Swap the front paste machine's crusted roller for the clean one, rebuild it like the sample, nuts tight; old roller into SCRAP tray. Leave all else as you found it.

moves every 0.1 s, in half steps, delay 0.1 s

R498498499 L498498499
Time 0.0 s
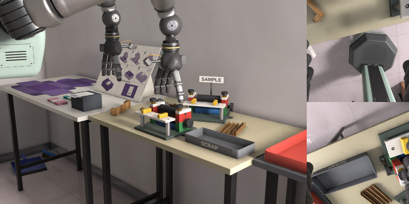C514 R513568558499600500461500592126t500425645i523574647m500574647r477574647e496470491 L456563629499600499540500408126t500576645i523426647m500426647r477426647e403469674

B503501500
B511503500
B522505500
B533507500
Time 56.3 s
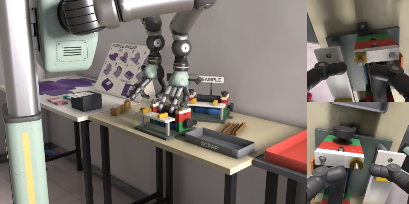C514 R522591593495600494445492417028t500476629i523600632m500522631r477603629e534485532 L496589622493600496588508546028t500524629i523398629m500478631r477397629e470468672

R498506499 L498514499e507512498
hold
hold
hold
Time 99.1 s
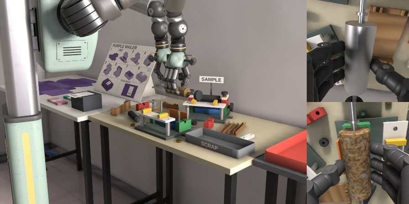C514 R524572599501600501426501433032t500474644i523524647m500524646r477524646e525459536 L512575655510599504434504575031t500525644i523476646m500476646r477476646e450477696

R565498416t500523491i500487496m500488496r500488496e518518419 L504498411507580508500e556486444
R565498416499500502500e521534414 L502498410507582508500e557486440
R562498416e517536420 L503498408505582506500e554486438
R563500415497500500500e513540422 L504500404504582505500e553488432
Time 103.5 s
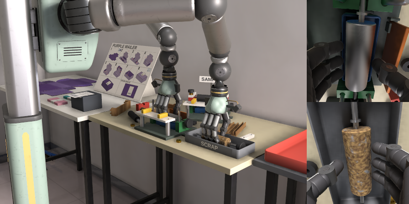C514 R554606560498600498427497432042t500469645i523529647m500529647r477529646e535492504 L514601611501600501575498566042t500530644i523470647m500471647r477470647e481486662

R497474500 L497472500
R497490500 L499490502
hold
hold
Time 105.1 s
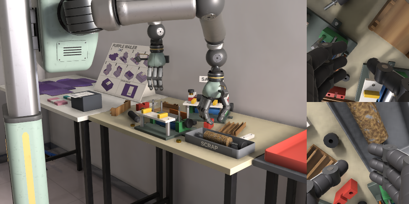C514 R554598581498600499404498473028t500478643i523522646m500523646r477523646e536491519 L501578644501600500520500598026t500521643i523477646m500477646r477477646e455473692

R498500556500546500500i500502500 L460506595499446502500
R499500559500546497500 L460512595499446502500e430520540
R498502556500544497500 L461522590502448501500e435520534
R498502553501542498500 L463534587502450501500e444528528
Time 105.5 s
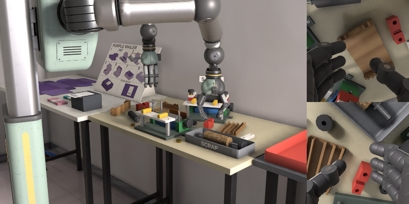C514 R554598594499600499400499508034t500474645i523525647m500525647r477525647e535495530 L492580665500600499479500598034t500526645i523475647m500475646r477476646e437477703

R498506553503538500500 L465548581500452500500e448536526
R498510546501530498500 L472566564500458500500e470540517
R499512539500524500500 L481576546500464500500e486550512
R499514524500518500500 L488570526500472500500e497556508
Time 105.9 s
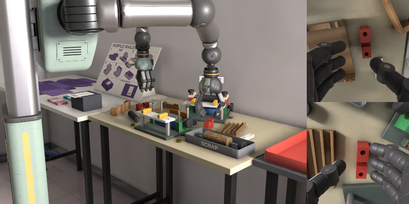C514 R554599606499600499406499535034t500474645i523525646m500525647r477525647e533499541 L485590682499600499446500584034t500527645i523475647m500475646r477476646e426484709

R500514513501512498500 L496554509500480500500
R498510503 L497530500
hold
L500496497501500498500
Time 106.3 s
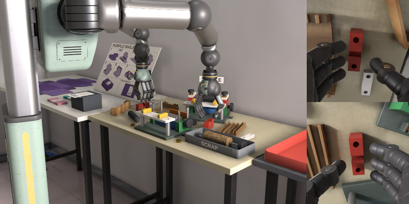C514 R554603610499600499410500544034t500474645i523525646m500525647r477525647e532502546 L483603686499600499433500574034t500527645i523475647m500475646r477476646e425493710

L500496497
hold
hold
R501498496 L501498496
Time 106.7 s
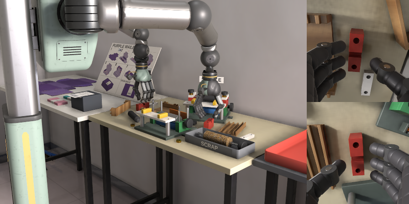C514 R554602610499600500410500544034t500474645i523525646m500525647r477525647e532502546 L483603686499600499433500574034t500527645i523475647m500475646r477476646e425493710

L502496494
R501500496
hold
hold
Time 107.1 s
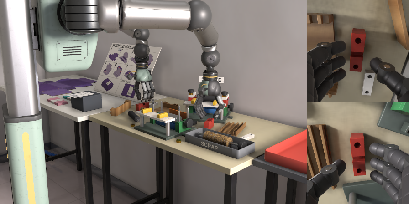C514 R554603610499600500410500544034t500474645i523525646m500525647r477525647e532502546 L483603686499600499433500574034t500527645i523475647m500475646r477476646e425493710

hold
R498510499 L499510494
R499522502500502500500 L499522492
R497532500 L498532493
R498532499 L498534496
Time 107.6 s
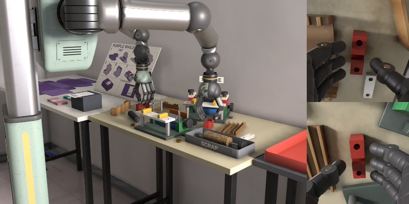C514 R554605610499600500411500545034t500474645i523525646m500525647r477525647e531504547 L483605685499600499433500574034t500527645i523475647m500475646r477476646e426494710

R498520496 L500520497
R500506497
L498498496
hold
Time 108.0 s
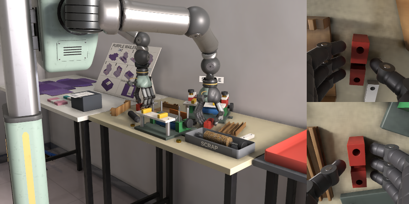C514 R554610610499600499411500545034t500474645i523525646m500525647r477525647e531506548 L483610685499600499433500574034t500527645i523475647m500475646r477476646e428497710

hold
hold
Rt500503500i500497500m500496500r500496500 Lt500497500i500504500m500503500r500503500
Rt500506500i500493500m500493500r500492500 L498498499t500493500i500507500m500506500r500506500
Rt500510500i500490500m500490500r500489500 Lt500490500i500510500m500509500r500509500
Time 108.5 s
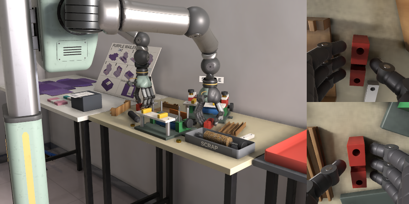C514 R554610610499600500411500545032t500475645i523524646m500524647r477523647e531507548 L483610685499600499433500574032t500526645i523476647m500476646r477477646e428497710

Rt500507500i500495500m500494500r500494500 L498498499500502500500t500495500i500505500m500510500r500504500
Ri500495500m500494500r500495500 Lt500495500i500506500m500504500r500504500
Rt500505498i500497499m500497499r500496498 Lt500499500i500501500r500501500
Rt500517493i500491497m500491496r500490496 Lt500487495i500507497m500504498r500506498
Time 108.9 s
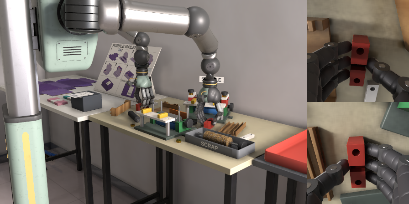C514 R554610610499600500411500545019t500480645i523517647m500517647r477516647e531507548 L483610685499600499434500575019t500520645i523484647m500483647r477483646e427497710

R498498496t500527486i500486494m500486494r500485493 Lt500476489i500512495m500511496r500511496
Rt500527486i500486494m500486494 Lt500470484i500515493m500515494r500515494
Ri500485494m500486494r500485494 Lt500473485i500515494
Rt500526486m500485494 L500496497t500474486r500516494
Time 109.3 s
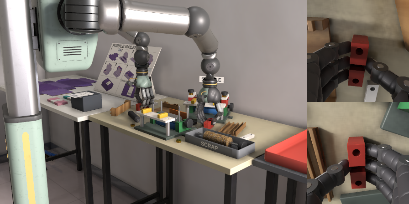C514 R554610610499600500411500545015t500483644i523516646m500515646r477515646e531507548 L483610685499600499434500575015t500516644i523484646m500484646r477483646e427497710

R498496499t500527486r500484494 L500494497
R498486499i500484494 L500480497i500516494m500515494
R498474499 L500462497
R498464496 L499440494502500501500
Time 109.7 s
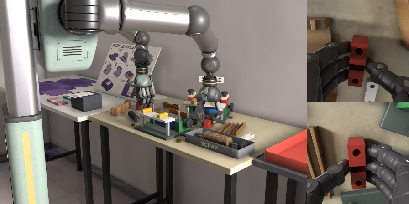C514 R554608610499600500411500545015t500483644i523516646m500515646r477515646e531506547 L483608685499600499434500575015t500516644i523484646m500484646r477483646e427496710

R496456495502504501500 L500422490
R495446496502508501500e504466495 L503410480e498454496
R494434495500512500500e504450495 L507404468
R490426493500514500500e502442491 L512408450
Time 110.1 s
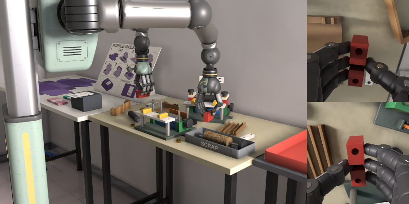C514 R554598610499600500413499549015t500483644i523515646m500515646r477515646e532500545 L484591682499600500434500575015t500516644i523484646m500484646r477483646e424489710

R486426489500514500500e499438492 L517420433e537452480
R478428486500516500500t500526487i500486494e497440488 L522440419e553448472
R470432483499518502500e496442482 L526458407500498500500e566458464
R457446478499518502500e497450478 L528476399e577476460
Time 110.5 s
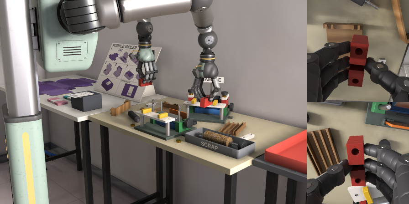C514 R550582608499600500419499559015t500483644i523515646m500515646r477515646e532487541 L489575667499600500434500575015t500516644i523484646m500484646r477483646e431478706

R447462474500516500500e497456473 L529488397e580488455
R441478469500516500500e500472470 L529498397e582494449
R436492465499516502500e504492468 L529502397e582502446
R437502468499514502500e506504472 L528508399e580506442
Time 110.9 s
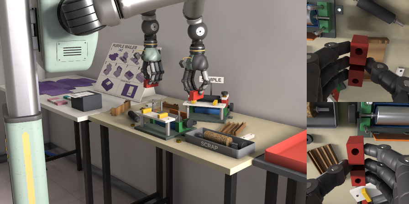C514 R539576602499600500427500569015t500483644i523515646m500515646r477515646e532477535 L495573646499600500433499574015t500516644i523484646m500484646r477483646e448474696

R443508473500512500500e505508479 L526514405e572508439
R455514480500508500500e505510486 L520522425e558516448
R471516486500504500500 L513526452e539520467
R485510494499502502500 L505518479e519512484
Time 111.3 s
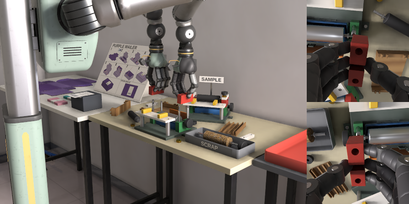C514 R528578597500600500433500574015t500483644i523515646m500515646r477515646e533478529 L501577627499600500433499574015t500516644i523484646m500484646r477483646e464476684

L499506494
hold
hold
hold
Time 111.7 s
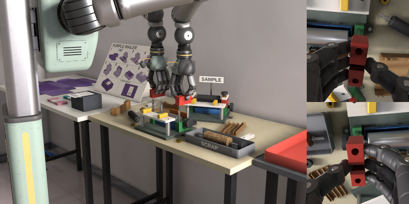C514 R527579597499600499433500574015t500483644i523515646m500515646r477515646e533479529 L501579626499600500433499574015t500516644i523484646m500484646r477483646e466477682

hold
L497500500
L496500502
hold
hold
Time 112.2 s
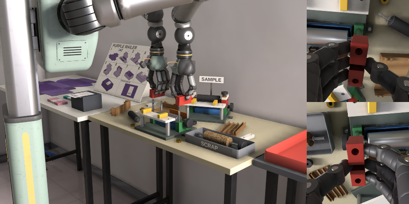C514 R527579597499600499433500574015t500483644i523515646m500515646r477515646e533479529 L501579626499600500433500574015t500516644i523484646m500484646r477483646e466477682

hold
R497500500500500497500 L498500499497498498500
R497500500499502494500 L497502500495496496500t500475488m500516494
R496500502498502493500 L496502502495496496500
R496500502496502495500t500525488e492486524 L497502500495498496500
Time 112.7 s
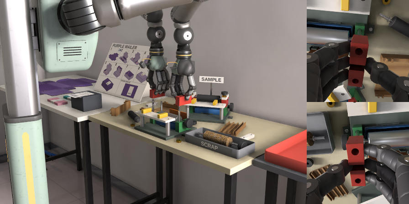C514 R527579597501600499434501575015t500483644i523515646m500515646r477515646e533479530 L501580626500600498432502573015t500516644i523484646m500484646r477483646e465478683

R497502500e492484521 L498504499
R498504499e496490509 L497506500498500499500
R498508499 L498508499
R498510499 L498510499
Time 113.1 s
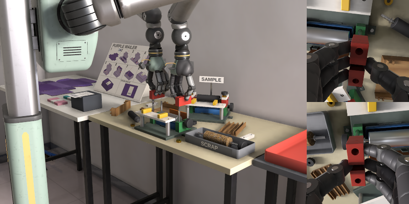C514 R527580597503600497434504575015t500483644i523515646m500515646r477515646e532476533 L501581626502600496431505573015t500517644i523484646m500484646r477483646e463479685

hold
Lt500476488i500515494m500515494
R498498499 L498498499
hold
R498500499 L498500499
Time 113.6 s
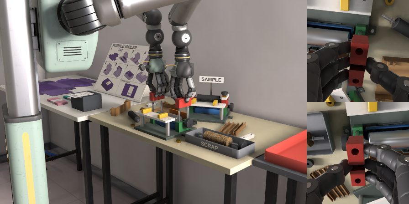C514 R527582597503600497434504575015t500483644i523515646m500515646r477515646e532476533 L501582626502600496431505573015t500517644i523484646m500484646r477483646e464480685

R498510499 L498510499
R498522499 L498522499
R498530499 L498530499
R498532499 L498532499
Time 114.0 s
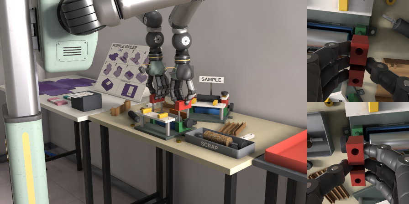C514 R527585597503600497434504575015t500483644i523515646m500515646r477515646e532478534 L501586626502600496431505573015t500517644i523484646m500484646r477483646e464482685

R498530499 L498530499
R498530499 L498530499
R498528499 L498528499
R497526498 L498526499
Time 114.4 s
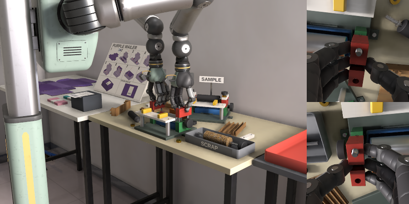C514 R527592597503600497434504575015t500483644i523515646m500515646r477515646e533483535 L501593626502600496431504573015t500517644i523484646m500484646r477483646e466487685

R498522499 L498520499
R500514500 L498514499
R498506499 L498508499
hold
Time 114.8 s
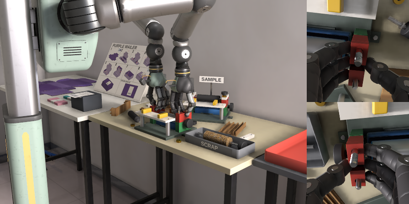C514 R527596597503600497434504575015t500483644i523515646m500515646r477515646e533486536 L501597626502600496431505573015t500517644i523484646m500484646r477483646e467490685

hold
R498502499
R497504498
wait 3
R498504499
hold
hold
R497502498500500500500t500513495i500493498m500493498r500491497 Lt500488495i500508497m500508497r500508497
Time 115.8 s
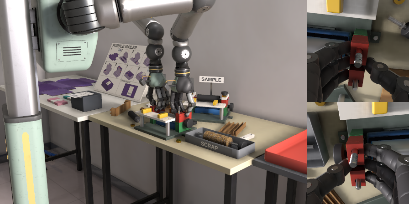C514 R527596597503600497434504575015t500483644i523515646m500515646r477515646e533486536 L501598626502600496431505573015t500517644i523484646m500484646r477483646e467490685

R497500498t500499500i500499500m500499500r500499500 Lt500501500i500501500m500501500r500501500
Ri500501500m500501500r500501500 Li500499500m500499500r500499500
R498500499
Rt500500499i500501500m500501500r500501500 Lt500500499i500499500m500499500r500499500
R498498499t500499500i500501500m500501500r500501500 L498498499t500501500i500499500m500499500r500499500
R497488498t500495500i500505500m500505500r500505500e496486505 L498486499t500505500i500495500m500495500r500495500
R497472498t500491501i500508500m500509500r500509500e497478500 L498470499t500508501i500492500m500493500r500492500e494476501
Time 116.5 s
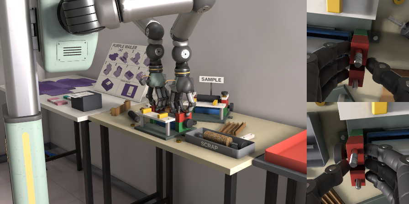C514 R527596597503600497434504575020t500480644i523517646m500517647r477517647e533486536 L501597626502600496431505573020t500520644i523482647m500482646r477481646e467490685

R498456499t500492501m500507500r500507500 L498452499i500493500r500494500e493468502
R498446499t500496501 L497442498i500496500e490464503
R498450499 L498446499t500502500e490468503
R498458499 L499454502e490474503
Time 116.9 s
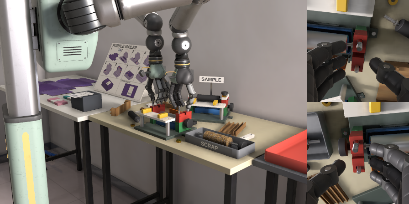C514 R527587597503600498434504575034t500473645i523525646m500525647r477525647e533480535 L501587626502600495432505573033t500526645i523475647m500475646r477475646e465484685

R498476499 L498474499e496484499
hold
hold
hold
